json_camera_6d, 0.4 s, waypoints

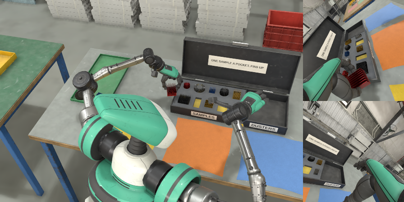R 383 29 1252, 32 38 87, 56 -82 15, 96, tips 15 -12 123, 21 106 124, 4 106 125, -13 107 122, -28 104 102. L 101 -71 1625, 4 70 72, -100 7 -1, 41, tips 15 -18 124, 24 -74 125, 7 -74 125, -10 -43 56, -22 -42 51. Base. Camera 1253, -6 -70 -71
{"right": {"position": [0.383, 0.029, 1.252], "rotation": [-0.766, -0.431, 0.478, 0.555, -0.818, 0.153], "gripper": 0.096, "thumb": [0.015, -0.012, 0.123], "index": [0.021, 0.106, 0.124], "middle": [0.004, 0.106, 0.125], "ring": [-0.013, 0.107, 0.122], "little": [-0.028, 0.104, 0.102]}, "left": {"position": [0.101, -0.071, 1.625], "rotation": [0.061, 0.714, -0.698, -0.997, 0.073, -0.013], "gripper": 0.041, "thumb": [0.015, -0.018, 0.124], "index": [0.024, -0.074, 0.125], "middle": [0.007, -0.074, 0.125], "ring": [-0.010, -0.043, 0.056], "little": [-0.022, -0.042, 0.051]}, "base": [0.000, 0.000, 0.000]}

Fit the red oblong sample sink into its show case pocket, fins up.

{"right": {"position": [0.384, 0.029, 1.252], "rotation": [-0.766, -0.431, 0.477, 0.555, -0.818, 0.153], "gripper": 0.096, "thumb": [0.015, -0.012, 0.123], "index": [0.021, 0.106, 0.124], "middle": [0.004, 0.106, 0.125], "ring": [-0.013, 0.107, 0.122], "little": [-0.028, 0.104, 0.102]}, "left": {"position": [0.225, -0.053, 1.598], "rotation": [-0.119, 0.717, -0.687, -0.991, -0.050, 0.120], "gripper": 0.026, "thumb": [0.016, -0.037, 0.120], "index": [0.023, -0.065, 0.123], "middle": [0.006, -0.065, 0.122], "ring": [-0.010, -0.043, 0.056], "little": [-0.022, -0.042, 0.050]}, "base": [0.000, 0.000, 0.000]}
